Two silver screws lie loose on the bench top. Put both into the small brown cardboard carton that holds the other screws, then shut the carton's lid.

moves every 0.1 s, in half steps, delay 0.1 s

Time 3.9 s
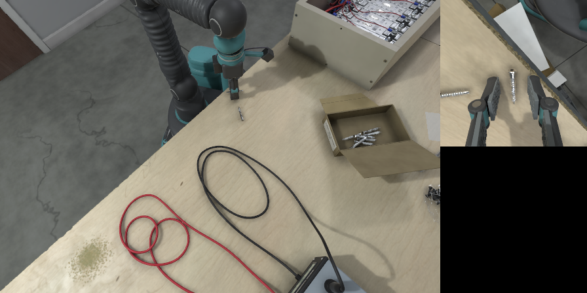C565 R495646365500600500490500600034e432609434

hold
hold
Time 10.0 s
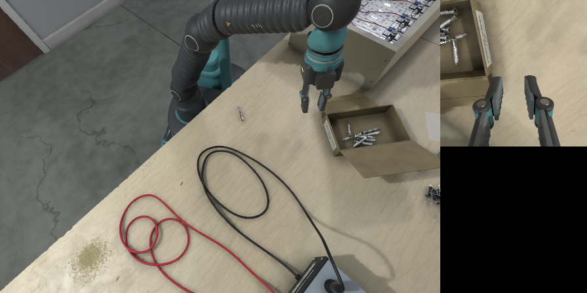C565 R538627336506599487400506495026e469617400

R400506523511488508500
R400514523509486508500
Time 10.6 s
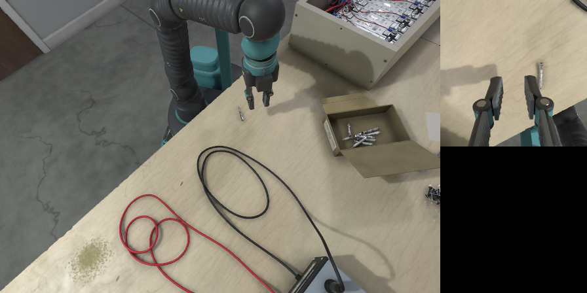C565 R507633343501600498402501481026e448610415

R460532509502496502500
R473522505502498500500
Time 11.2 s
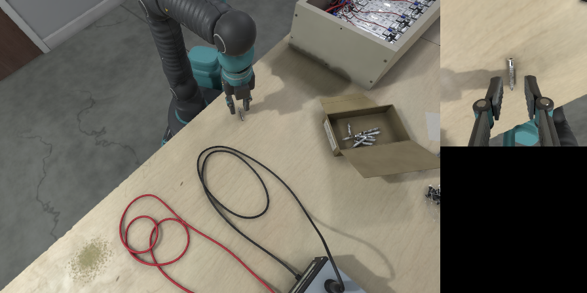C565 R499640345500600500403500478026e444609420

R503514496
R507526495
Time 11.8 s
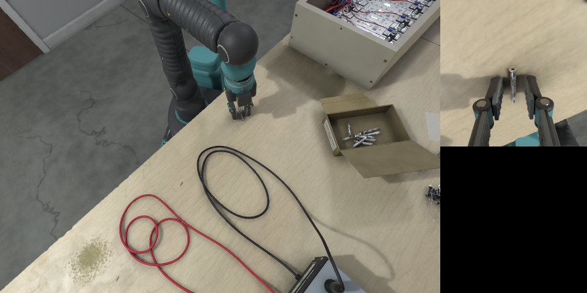C565 R500645345500600500403500478026e444609420

R500500500
hold
R500500500500500500474
hold
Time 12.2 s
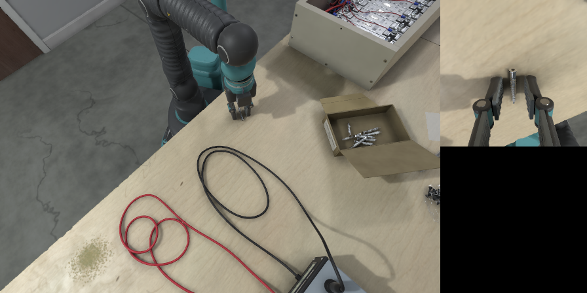C565 R500645344500600500403500478026e444609420

hold
hold
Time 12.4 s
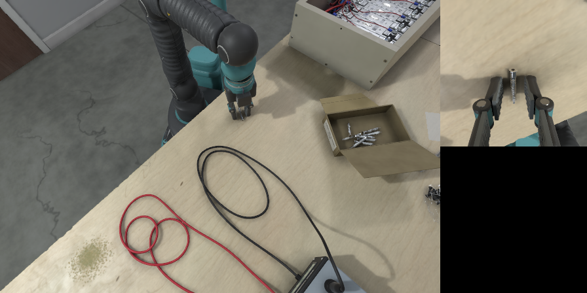C565 R500645344500600500403500478025e444609420

hold
hold
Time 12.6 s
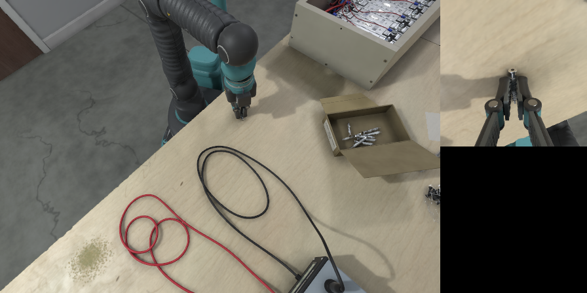C565 R500645344500600500403500478006e444609420

hold
hold
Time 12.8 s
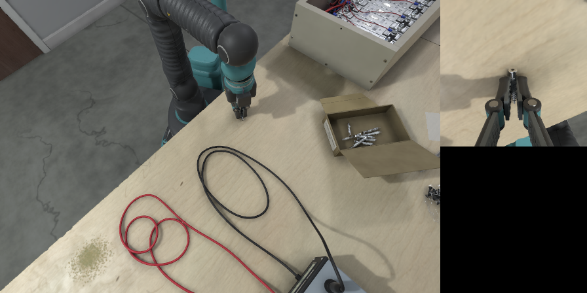C565 R500645344500600500403500478005e444609420

R511482498502504500500
R523464494502508502500
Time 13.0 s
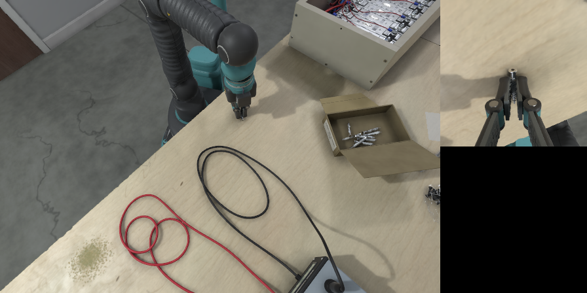C565 R500645344500600500402500478005e444609420

R541448487502512502500
R558440482502516500500
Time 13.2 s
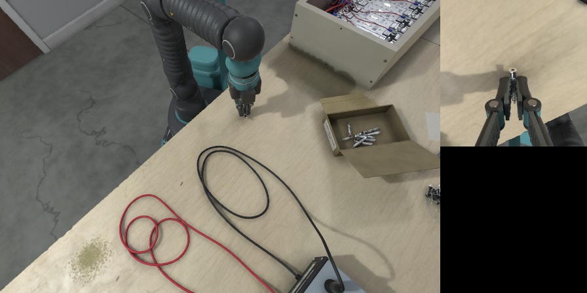C565 R504638343499600501401499483005e448610415

R577448477501520496500
R590462474497522493500
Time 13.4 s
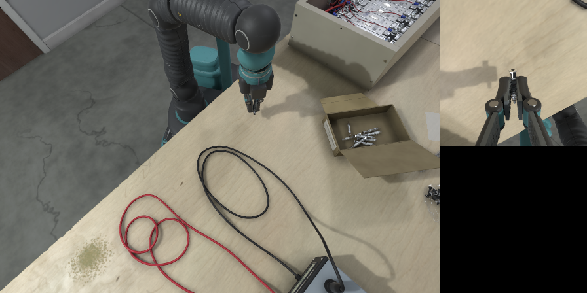C565 R510633341500600501401500488005e451611411

R597474471496524491500
R599484469494524489500
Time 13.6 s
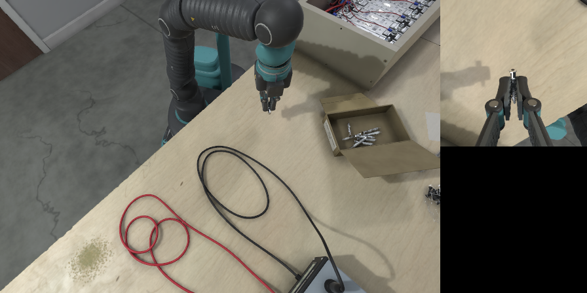C565 R520630338502600500400502497005e459613404

R601492470492524486500
R603496470493524484500
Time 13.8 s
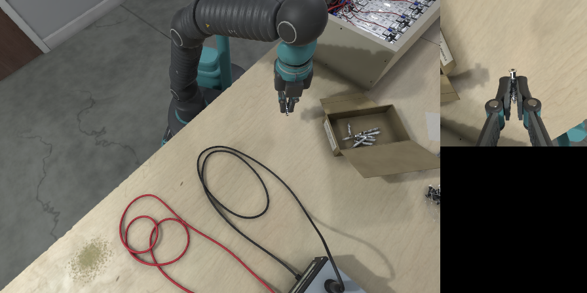C565 R533628334507600497401507508005e470619395

R603502472493526482500
R601510471495528483500
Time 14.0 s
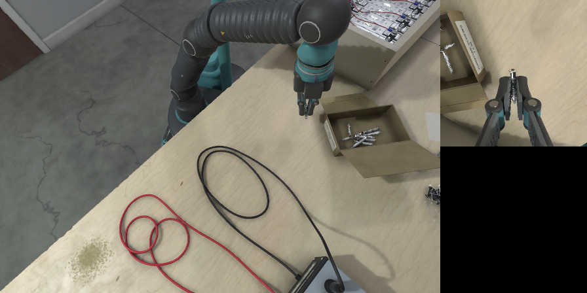C565 R544628331512599493402513517005e478624390

R596524477495528483500
R589540480497528483500
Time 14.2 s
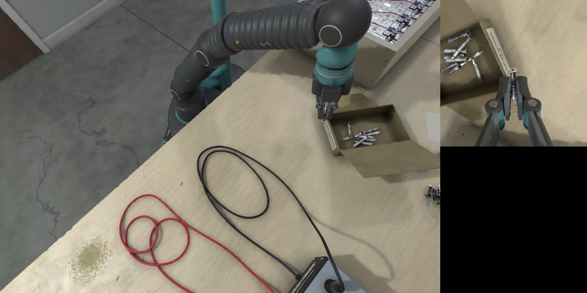C565 R552630329516598491405518524005e482627388

R569542488499524486500
R550548495502520488500
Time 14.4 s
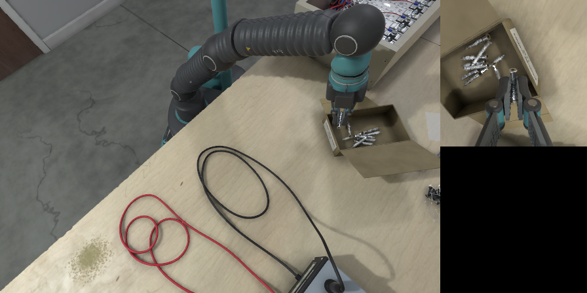C565 R563636327521597488410524536005e488631386

R528538503501514492500
R513526504501510494500
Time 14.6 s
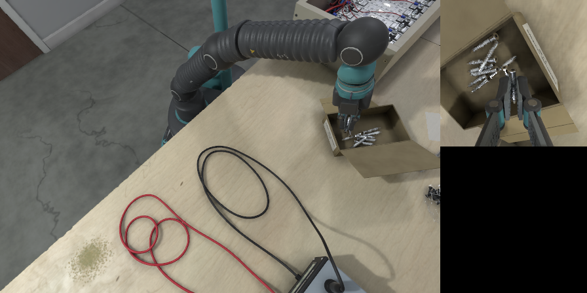C565 R566640327523597488412526541005e486629388

R506514503
hold
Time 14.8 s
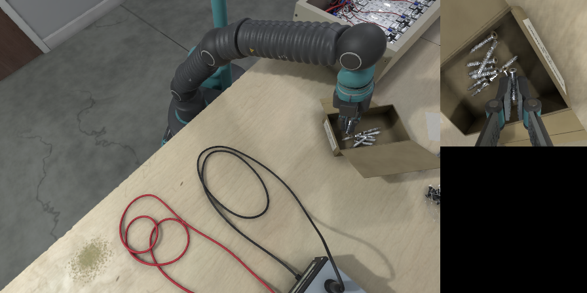C565 R567642328524596487414527543005e486628389

hold
hold
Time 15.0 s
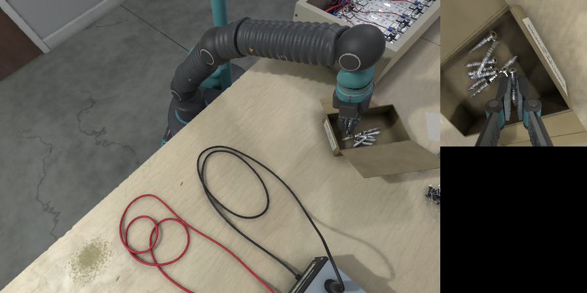C565 R567642328524596487414527543005e485628390

hold
R500498500500500500511
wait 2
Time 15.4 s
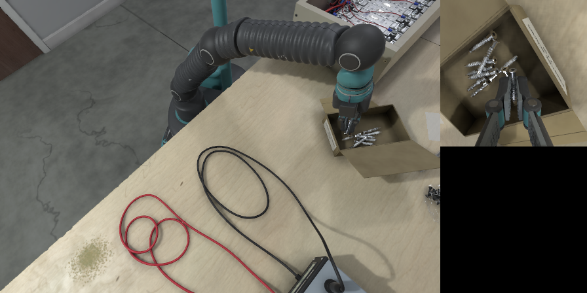C565 R567642328524596487414527543005e485628389

hold
R498500500
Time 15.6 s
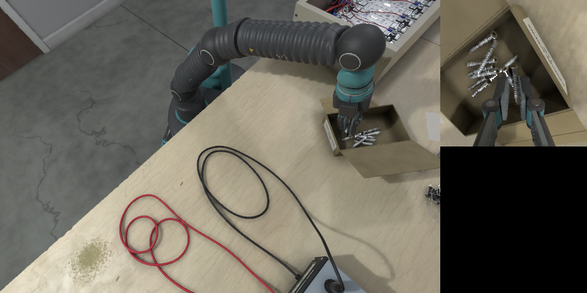C565 R567642328524596487414527543017e485628389

hold
hold
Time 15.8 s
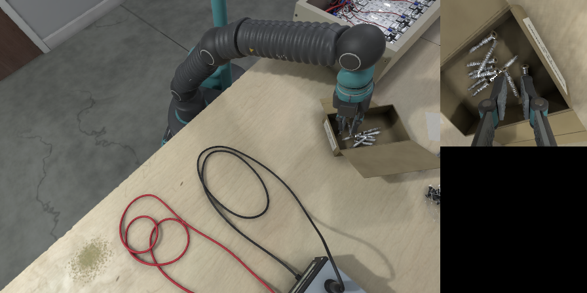C565 R567642328524596487414527543017e485628389

hold
hold
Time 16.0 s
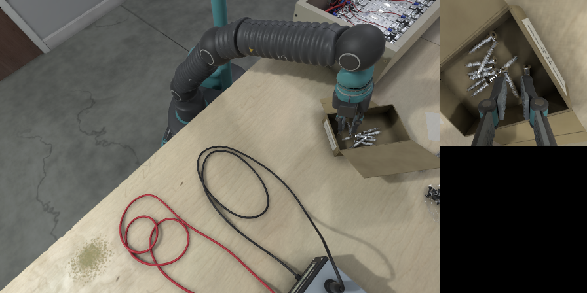C565 R567642328524596487414527543017e485628389

R497490495501504494500
R492478488504508487500
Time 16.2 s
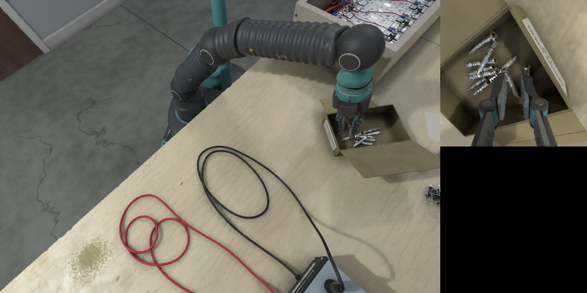C565 R567642328525596487414528543017e485627389

R484466479508512479500
R479462472509516473500
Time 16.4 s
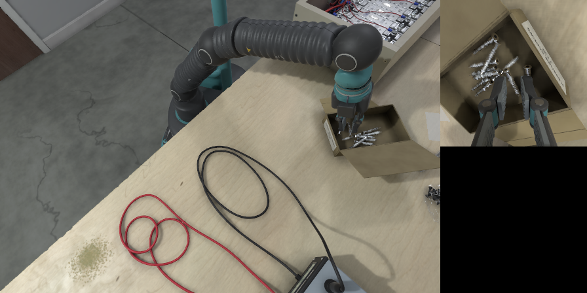C565 R566639326530595489417532547017e482626389

R474460465510518469500
R469464458510516467500
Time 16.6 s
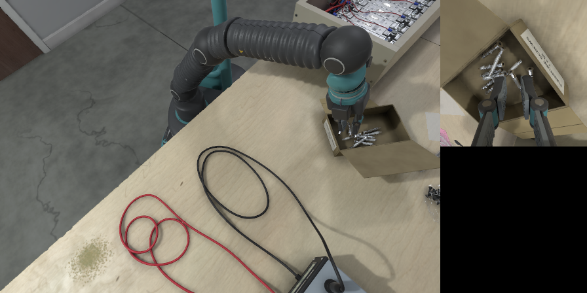C565 R564636323537592489422537551017e480625388

R465468449510516467500
R461474444512518468500
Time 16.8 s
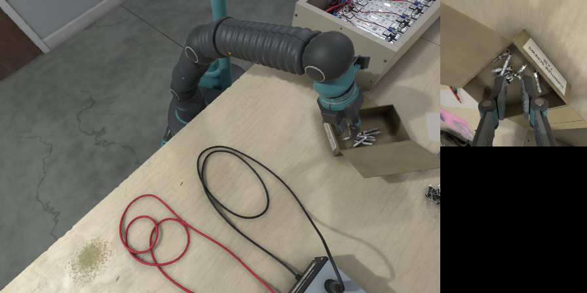C565 R561632319547588490431543558017e475623388

R460482438512516468500
R461486434512514466500
